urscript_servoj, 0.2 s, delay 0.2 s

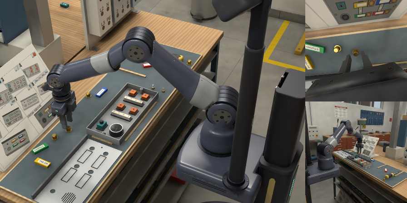R joints -18 57 56 0 67 8, 618 180 55, 0 -1 -100, 18 -98 0, 33. Torso joints 542. Base. Camera -330 1218 1293, 37 -67 -64, -88 -47 -2
servoj([-0.3130, 0.9974, 0.9829, -0.0041, 1.1651, 0.1335])
rq_move(179)
set_torso([0.542])
set_base([0.000, 0.000, 0.0000])

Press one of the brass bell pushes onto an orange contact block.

servoj([-0.3151, 1.0308, 0.9991, -0.0043, 1.1156, 0.1356])
